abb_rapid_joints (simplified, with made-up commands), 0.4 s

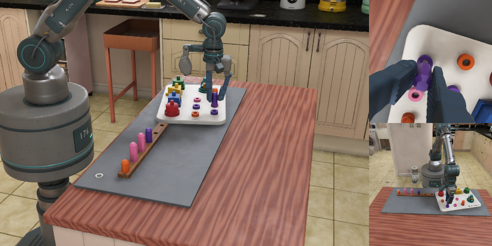R joints -6 37 91 0 53 -93, 624 62 87, -1 0 -100, -99 -15 1, 19. Torso joints 164. Base. Camera 858 -1307 669, -21 87 -44, 97 23 0
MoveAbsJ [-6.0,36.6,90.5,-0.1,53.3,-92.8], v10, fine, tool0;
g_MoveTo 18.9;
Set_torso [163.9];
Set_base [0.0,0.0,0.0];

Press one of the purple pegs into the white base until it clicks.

MoveAbsJ [-5.9,37.5,90.8,-0.1,52.2,-93.3], v20, fine, tool0;
g_MoveTo 0.0;
Set_base [0.1,-0.1,0.0];
